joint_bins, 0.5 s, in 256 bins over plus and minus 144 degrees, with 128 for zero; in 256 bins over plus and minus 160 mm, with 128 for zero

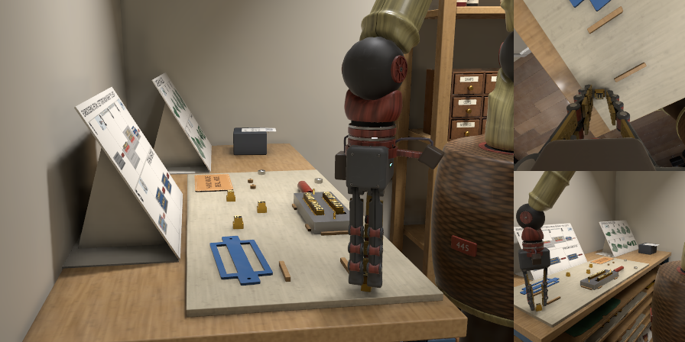R joints -15 20 35 88 1 36 64, 585 149 886, 0 1 -100, -77 -64 -1, 26. Torso joints 240. Base. Camera 1088 713 1197, -48 -85 -22, -87 50 -1

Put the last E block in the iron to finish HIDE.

128 128 128 128 128 128 128 19 128 128 128 128
